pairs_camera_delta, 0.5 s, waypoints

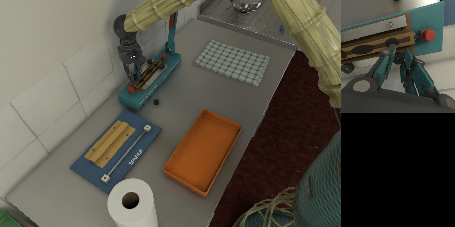R -158 -167 1080, 1 62 79, -88 39 -29, 21. Base. Camera 832, -1 -62 -78

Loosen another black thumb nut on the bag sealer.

position x=+1 y=+0 z=+0 rotation rx=-1.4 ry=-42.3 rz=-53.8 grip=-6 | base forward=+0 left=+0 turn_left=+0.0
